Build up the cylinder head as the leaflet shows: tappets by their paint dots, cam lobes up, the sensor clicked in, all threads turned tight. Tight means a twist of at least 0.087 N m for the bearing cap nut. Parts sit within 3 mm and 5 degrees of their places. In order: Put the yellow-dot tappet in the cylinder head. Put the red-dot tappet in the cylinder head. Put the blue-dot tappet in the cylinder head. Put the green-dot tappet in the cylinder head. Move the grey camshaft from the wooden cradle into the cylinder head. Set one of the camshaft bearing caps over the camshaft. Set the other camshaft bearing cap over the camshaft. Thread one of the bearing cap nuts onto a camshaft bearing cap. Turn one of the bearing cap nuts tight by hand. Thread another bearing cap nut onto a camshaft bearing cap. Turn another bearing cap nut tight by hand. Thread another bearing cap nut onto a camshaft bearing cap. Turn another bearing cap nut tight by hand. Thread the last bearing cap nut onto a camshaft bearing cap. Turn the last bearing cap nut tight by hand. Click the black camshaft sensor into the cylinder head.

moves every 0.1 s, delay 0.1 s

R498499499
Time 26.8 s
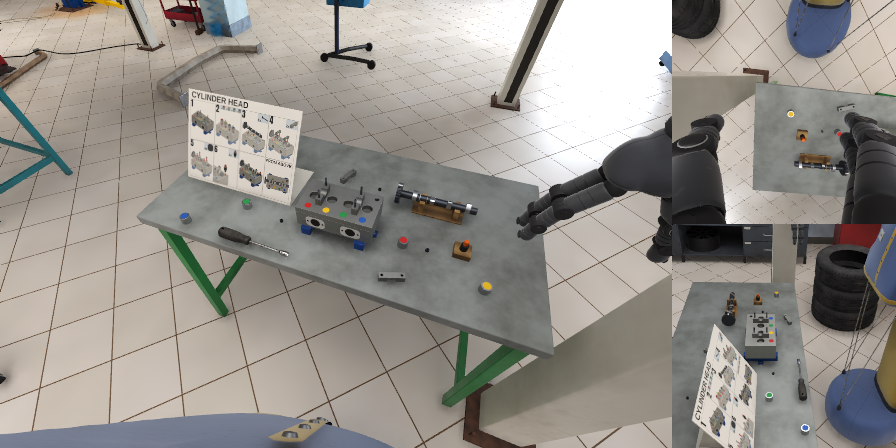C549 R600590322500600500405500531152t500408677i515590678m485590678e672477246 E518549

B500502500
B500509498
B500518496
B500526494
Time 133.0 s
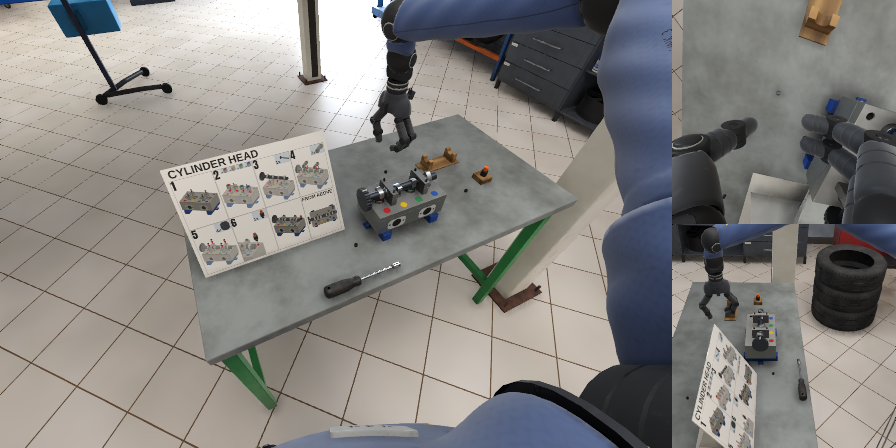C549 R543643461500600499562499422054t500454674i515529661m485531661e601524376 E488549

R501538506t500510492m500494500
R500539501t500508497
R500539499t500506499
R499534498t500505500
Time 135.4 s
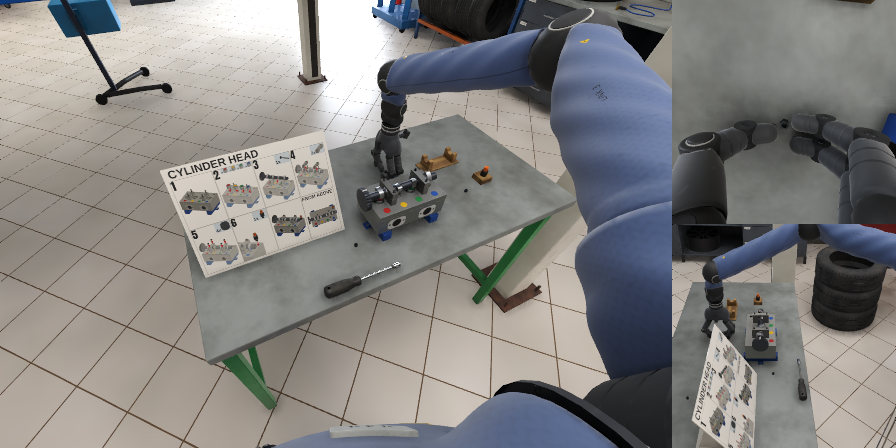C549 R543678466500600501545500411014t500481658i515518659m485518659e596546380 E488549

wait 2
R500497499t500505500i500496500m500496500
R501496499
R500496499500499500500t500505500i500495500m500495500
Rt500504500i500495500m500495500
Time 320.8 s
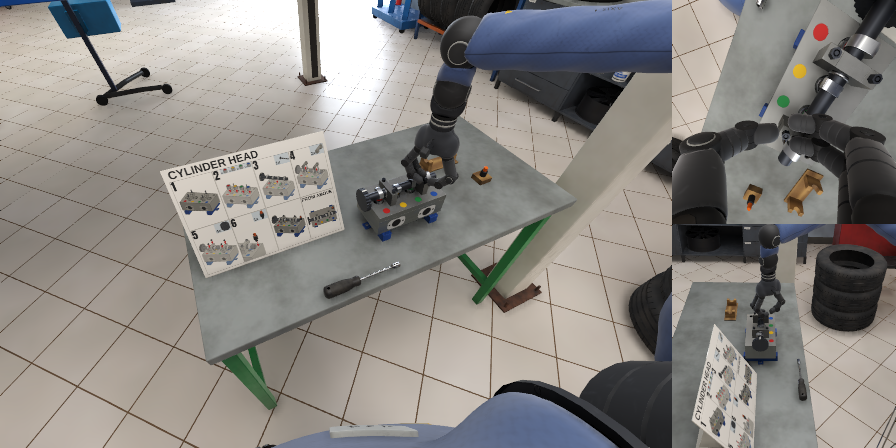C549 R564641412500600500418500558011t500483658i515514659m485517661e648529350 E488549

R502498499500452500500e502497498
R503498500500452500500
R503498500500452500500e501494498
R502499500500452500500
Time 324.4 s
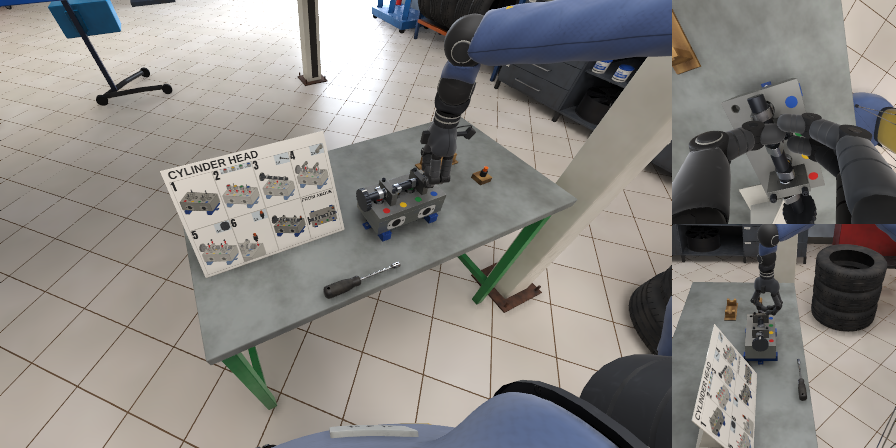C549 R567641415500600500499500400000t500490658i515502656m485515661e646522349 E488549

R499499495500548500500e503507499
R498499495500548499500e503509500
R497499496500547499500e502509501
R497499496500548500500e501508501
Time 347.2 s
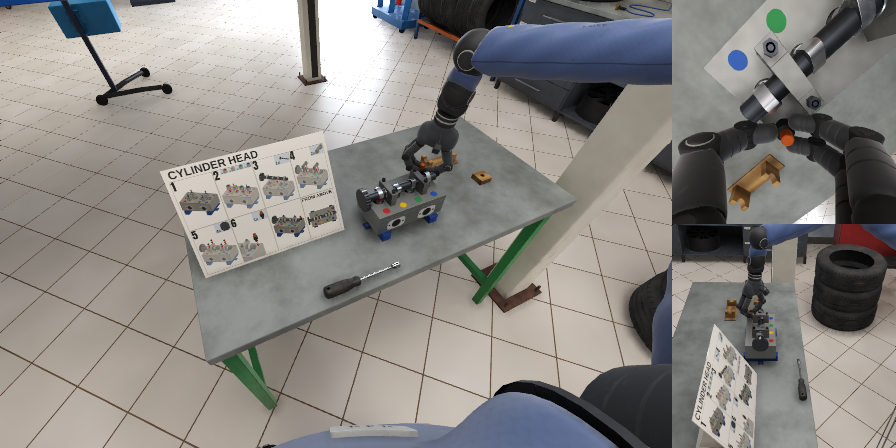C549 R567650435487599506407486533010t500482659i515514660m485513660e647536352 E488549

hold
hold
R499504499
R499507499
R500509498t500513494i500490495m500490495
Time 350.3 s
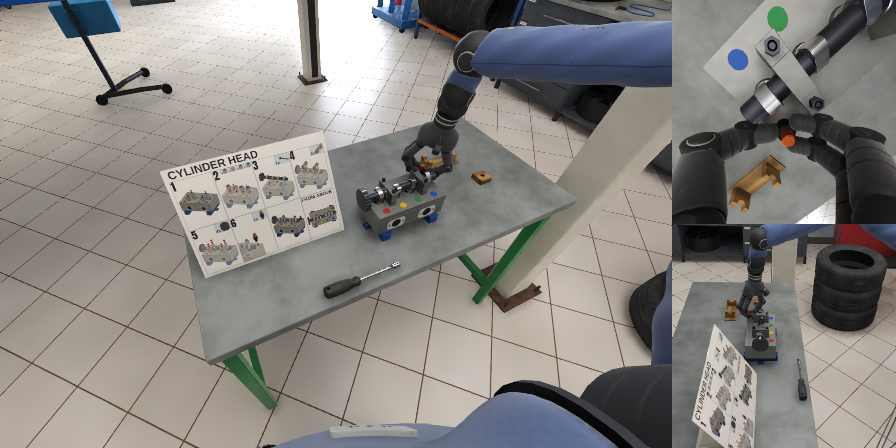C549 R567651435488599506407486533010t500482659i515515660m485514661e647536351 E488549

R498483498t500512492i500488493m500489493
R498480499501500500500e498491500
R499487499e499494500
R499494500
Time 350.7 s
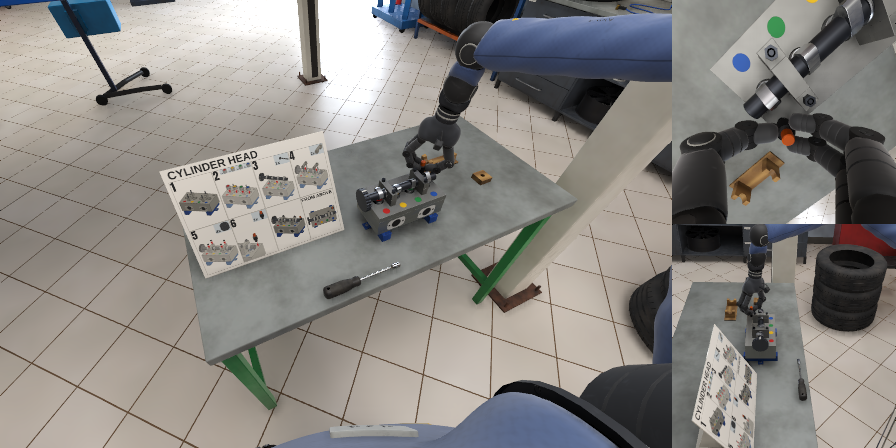C549 R567647435487599506407486533009t500482659i515515661m485514661e647534350 E488549

hold
hold
hold
hold
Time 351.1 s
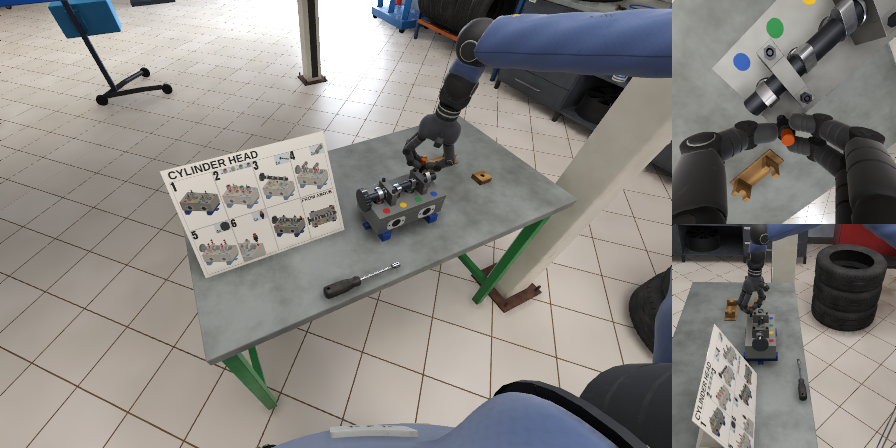C549 R567645435488599506407486533009t500482659i515515660m485514661e647533351 E488549

hold
hold
hold
R500499499
R500501499
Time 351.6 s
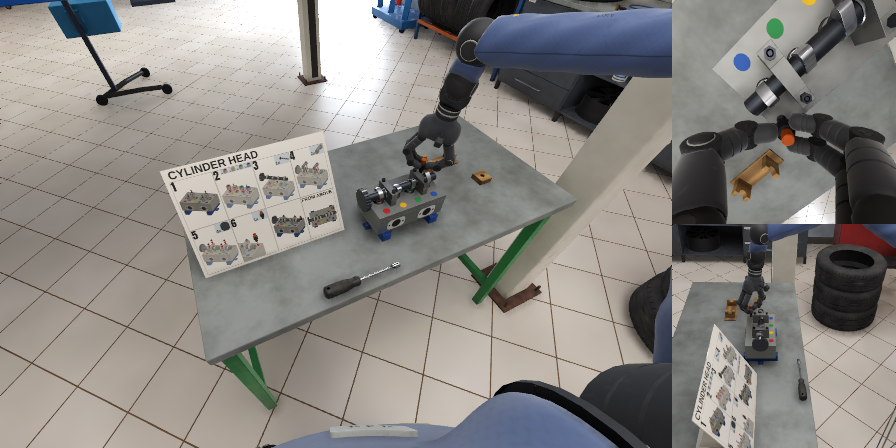C549 R567645435488599507407486533009t500482659i515515660m485514661e647533351 E488549

R500502499
R500502499
R499502498
R499503498
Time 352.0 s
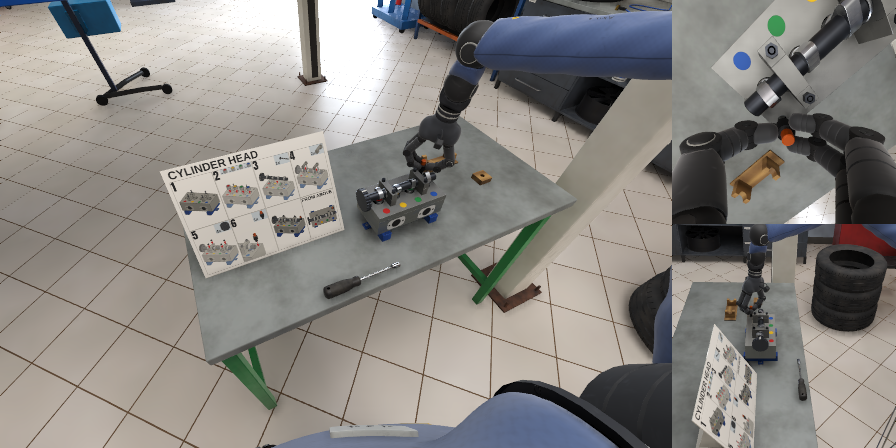C549 R567647435488599506407486533009t500482659i515515660m485514661e647534351 E488549

R499504498
R500504499
R500504499
R499504499
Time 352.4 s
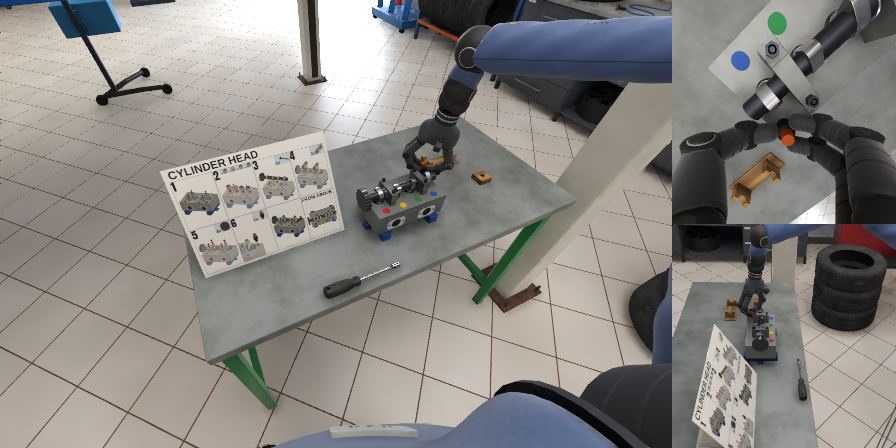C549 R567649435487599506407486533009t500482659i515515660m485514661e647535351 E488549

R499504499
R499503499
R499502498
hold
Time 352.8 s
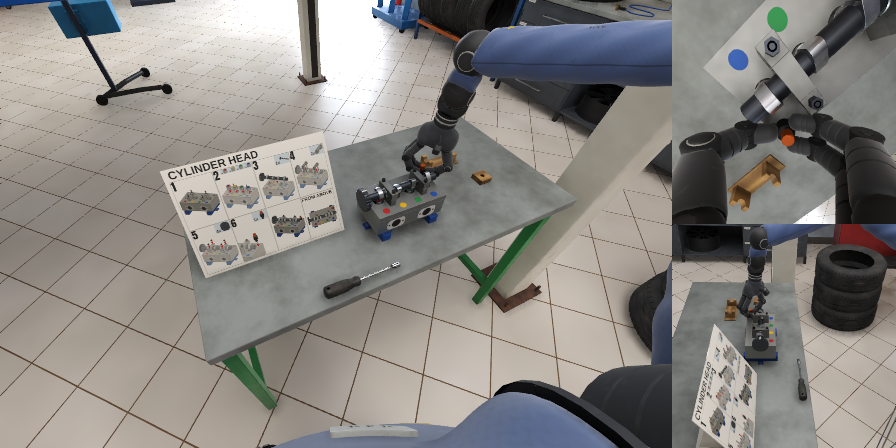C549 R567651435488599507407486533010t500482659i515515660m485514661e647536352 E488549

hold
R500505499
R500509499
R500512498t500512493i500489495m500490495
R500514498
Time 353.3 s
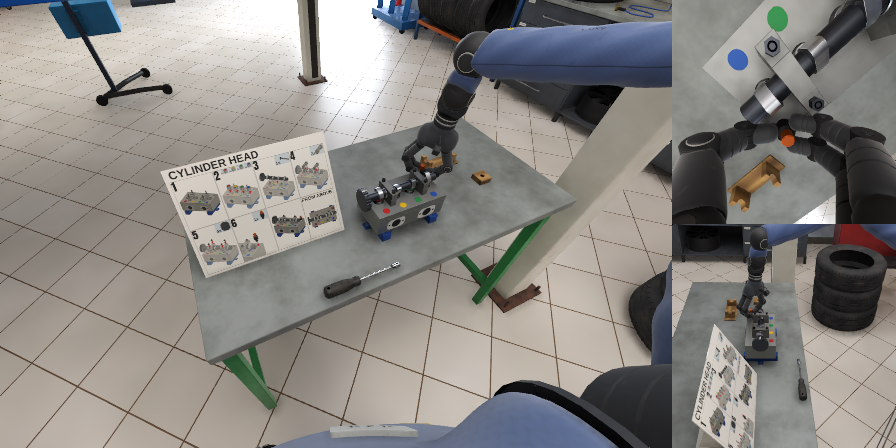C549 R567651436487599507407486533010t500482658i515515660m485514660e647537352 E488549

R500515498
R500516498
hold
hold
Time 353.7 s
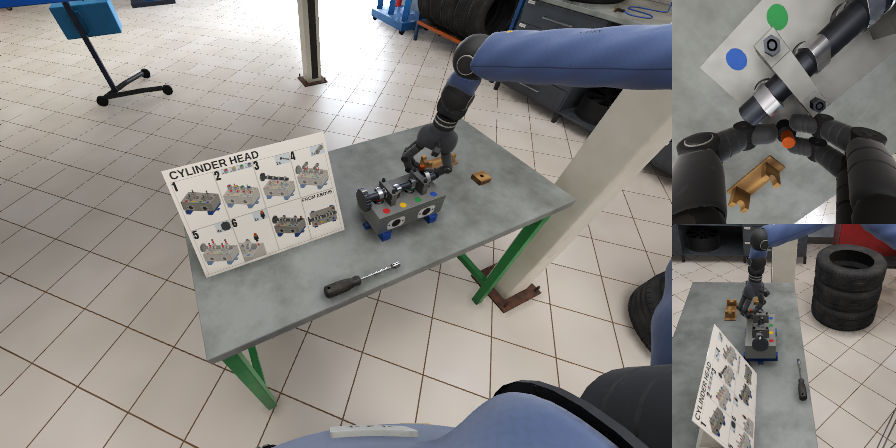C549 R567652437487599507407486533011t500482656i515515658m485514659e647538353 E488549

R500511498
R500506498
R500503498
R500499498
R500498498e498496501
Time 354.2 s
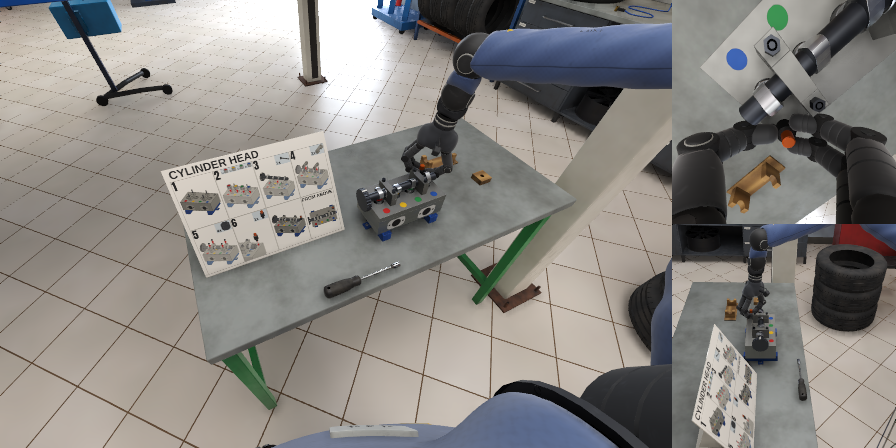C549 R567652436487599507407486533010t500482657i515515659m485514659e647537352 E488549

R500498498e498496501
R499498498e499501501
hold
Rm500489494
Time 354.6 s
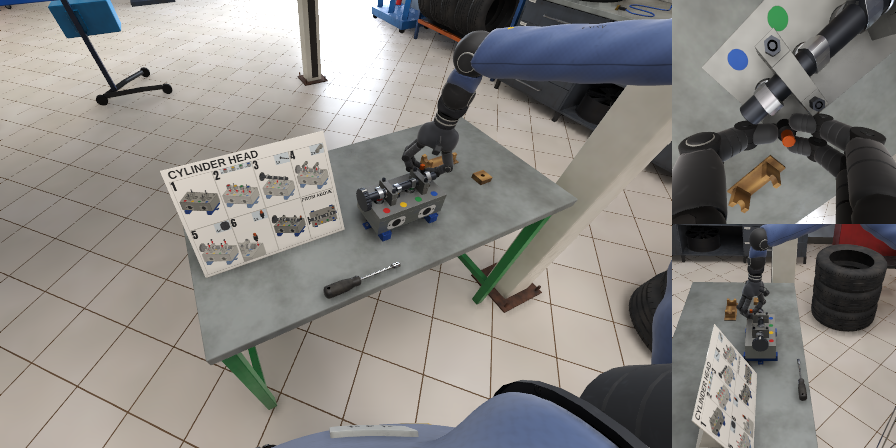C549 R567651435488599506407486533010t500482658i515515660m485514660e647536352 E488549

hold
hold
R500497499
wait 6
R499493498
R499489498
R499486499
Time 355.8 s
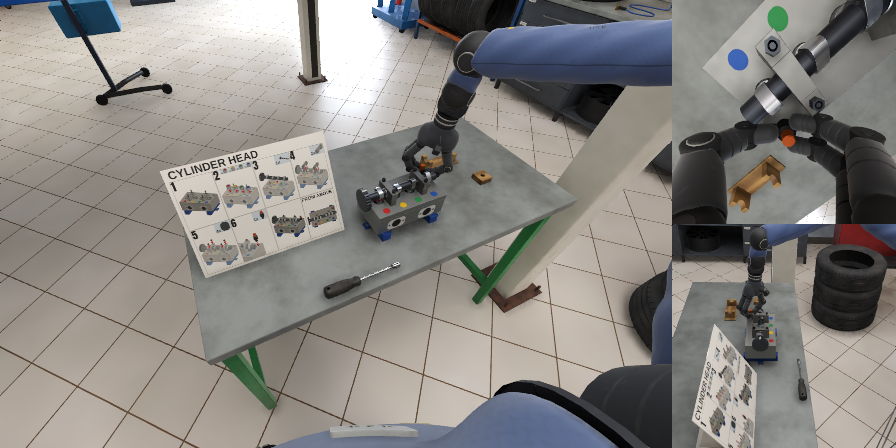C549 R567651435488599506407486533009t500483658i515515661m485514661e647536351 E488549

R499483499
R499480499
R499487498
R499494500
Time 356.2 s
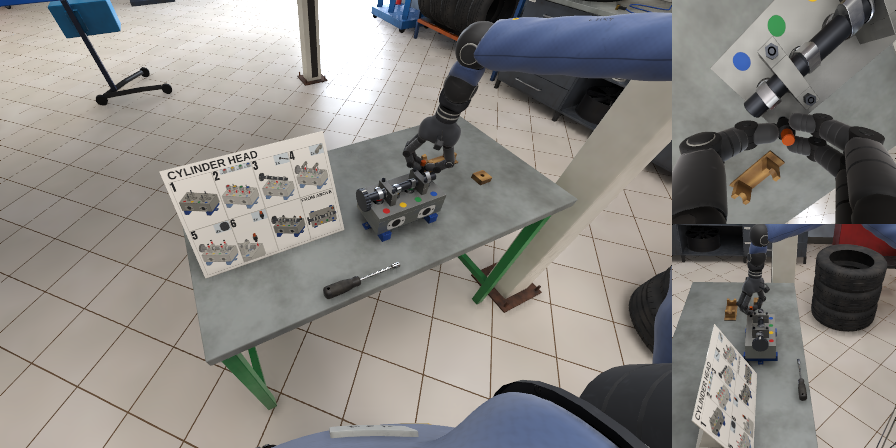C549 R567646435488599507407486533009t500483658i515515661m485514661e648534351 E488549

hold
hold
hold
hold
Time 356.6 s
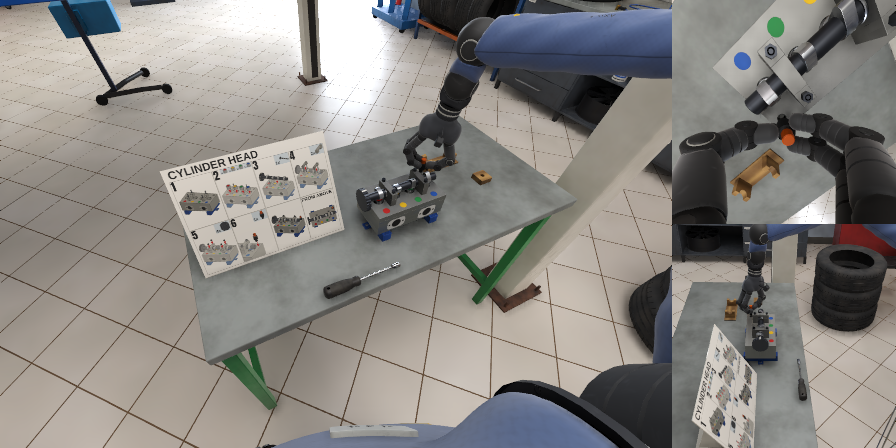C549 R567645435488599506407486533009t500483658i515515661m485514661e647534351 E488549

hold
hold
hold
R500499498
R500501498
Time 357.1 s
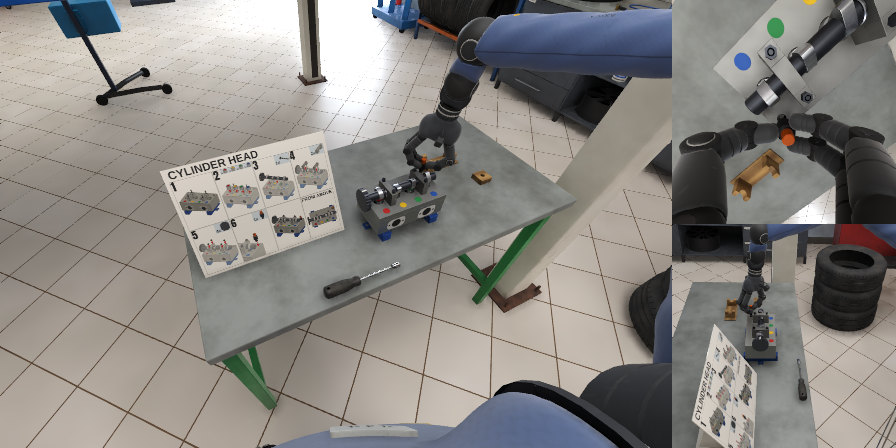C549 R567645435488599506407486533009t500483658i515515661m485514661e648534351 E488549

R500502498
R499502499
R499502499
R499503499
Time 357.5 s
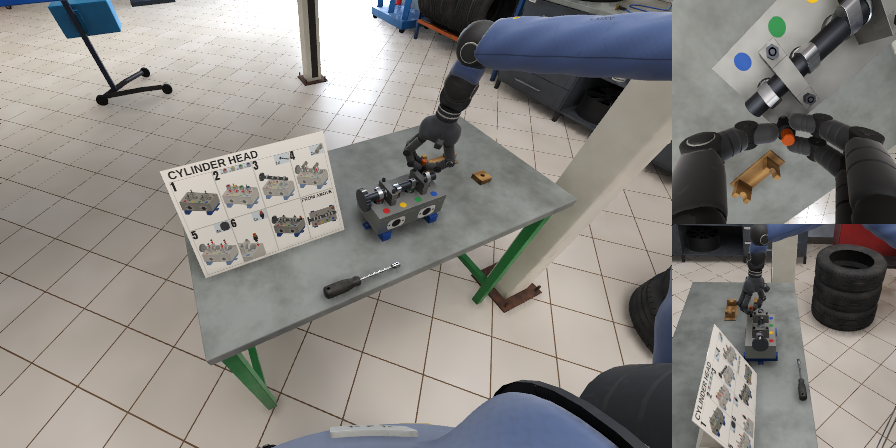C549 R567646435488599506407486533009t500483658i515515661m485514661e648534351 E488549

R499504498
R499504498
R499504499
R499504499
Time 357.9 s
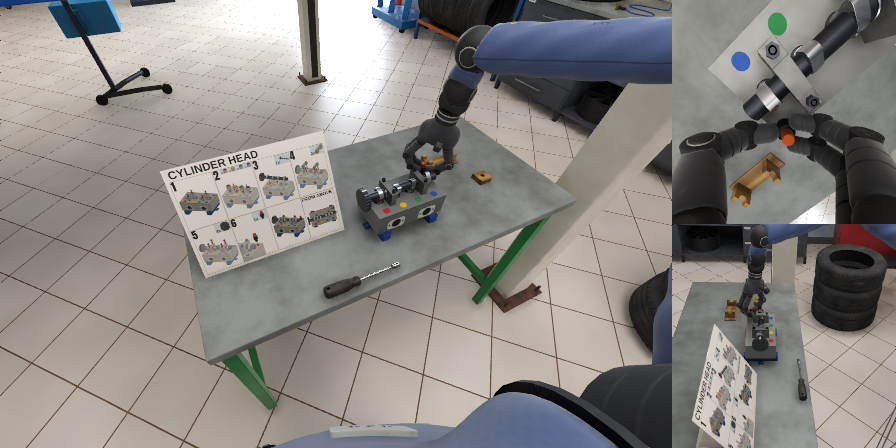C549 R567649435488599506407486533009t500483658i515515661m485514661e648535351 E488549

R499504499
R500503498
R500502498
hold
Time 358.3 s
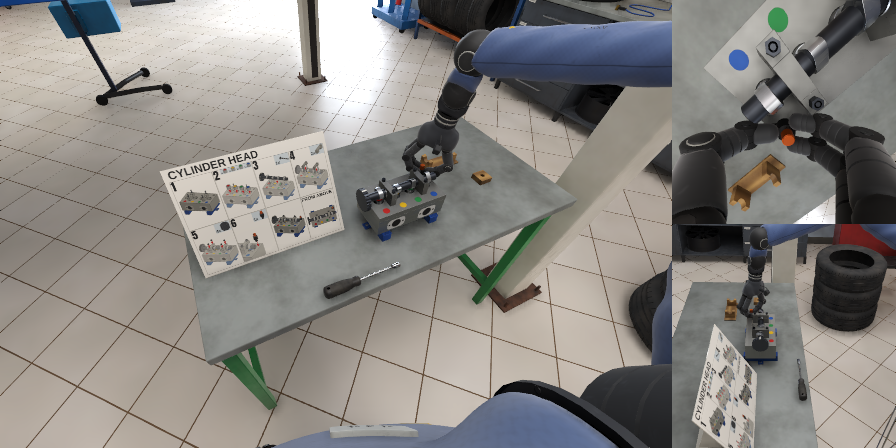C549 R567651435488599507407486533009t500482658i515515661m485514661e647536351 E488549

hold
R499506498e498501502
R499511498
R500514498
R500516498
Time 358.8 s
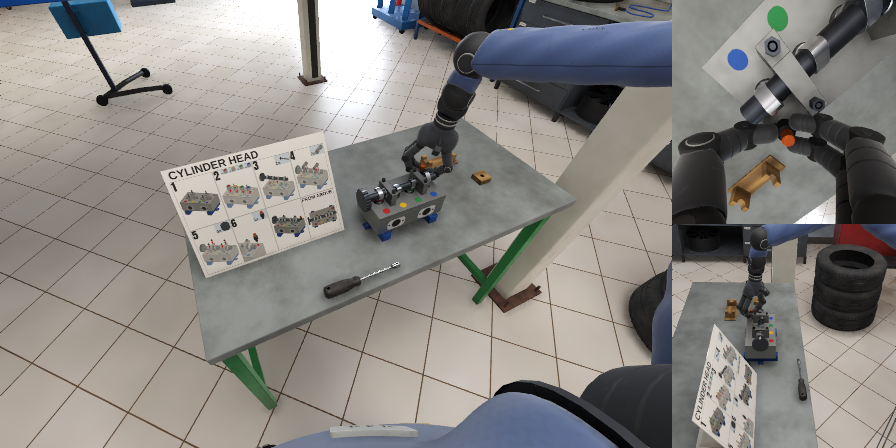C549 R567652436487599507407486533010t500482657i515515660m485514660e647536352 E488549

R500518498
R500520498
hold
R501517497
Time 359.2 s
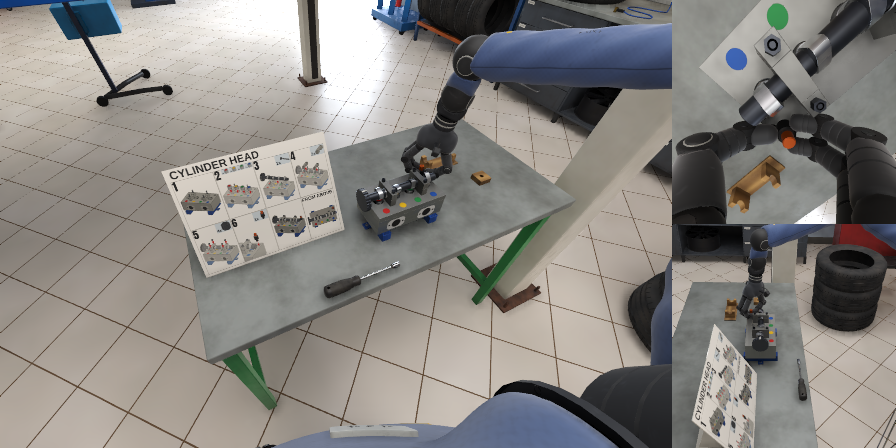C549 R567653437487599507407485533011t500482655i515515658m485514658e647537353 E488549

R501511497
R500505497
R500500498
R500497498
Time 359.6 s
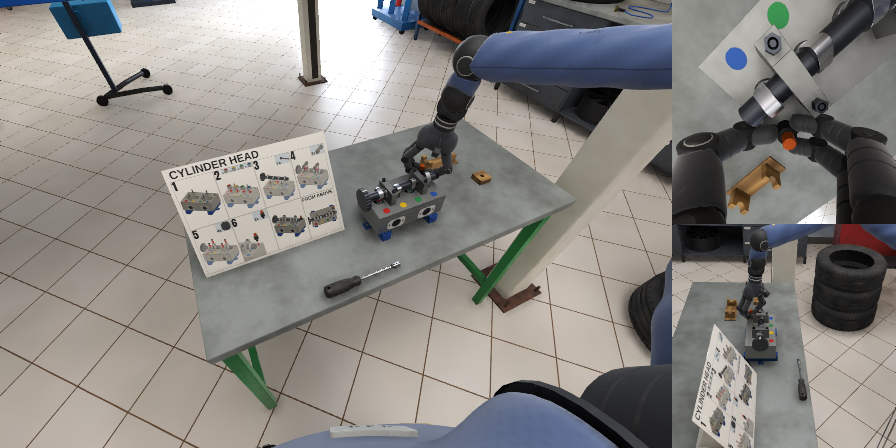C549 R567653436487599507407486533010t500482656i515515659m485514659e647537353 E488549

R499495498
R499495498
hold
hold
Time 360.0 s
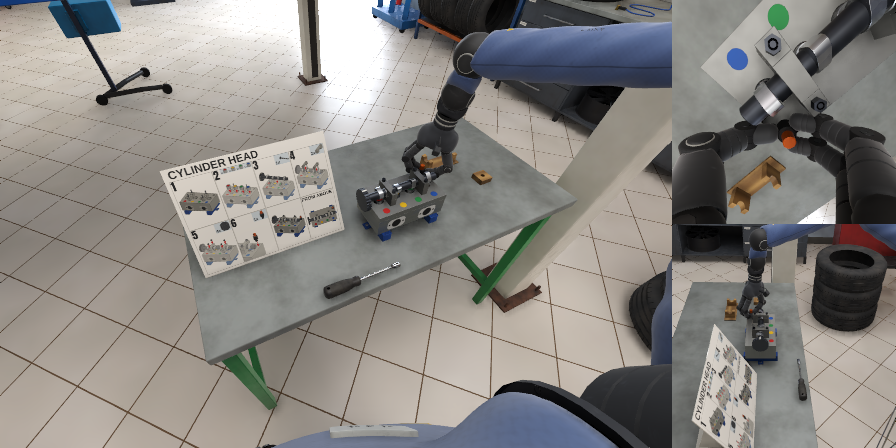C549 R567652435488599506407486533010t500482657i515515661m485514660e647537351 E488549

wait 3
Rt500506497i500494497m500494497
R500497498t500500499i500499500m500499500
Rt500498500i500502500m500502500
R500498498t500497500i500503500m500503500
Rt500496500i500504499m500504499
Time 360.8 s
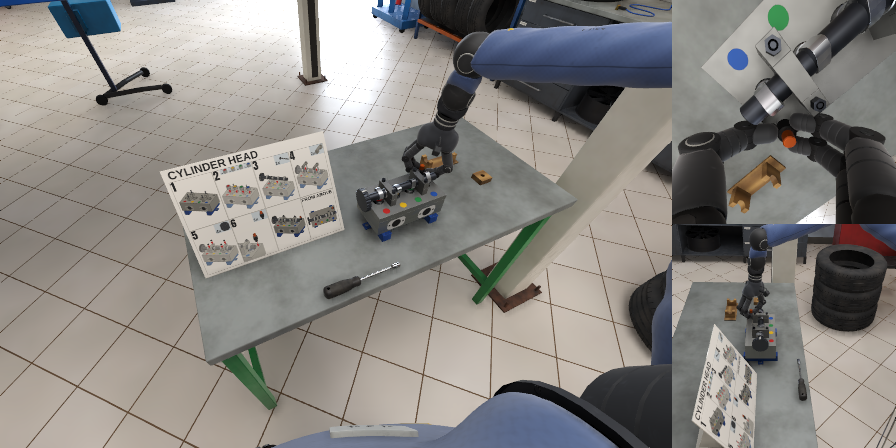C549 R567652435488599506407486533011t500482658i515516662m485514661e647537351 E488549

Rt500492500i500509499m500509499
Rt500494501i500509499m500510499
R499497498i500506499m500509499
R499490499500500499500i500502500m500503500
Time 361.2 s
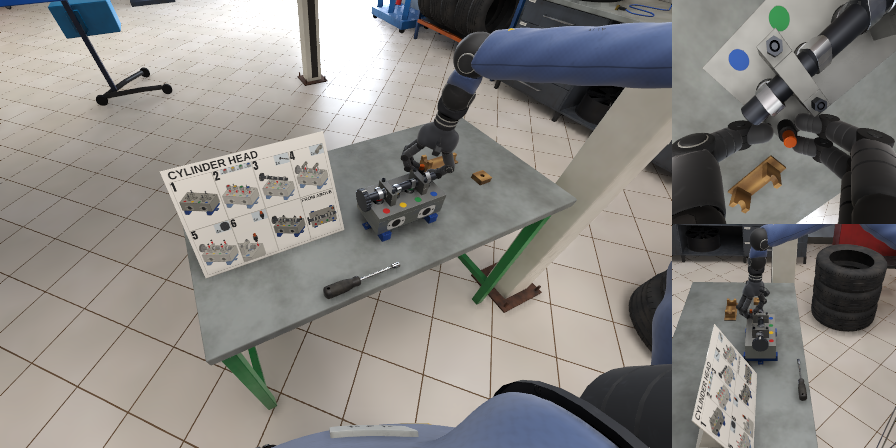C549 R567652435488599506407486533023t500476658i515522661m485521660e647537351 E488549

R498481498499500498500i500499500
R496468494498500497500i500499500m500498500e493484503
R494458489498500496500e494478501
R492455481498500495500m500499500e494476500
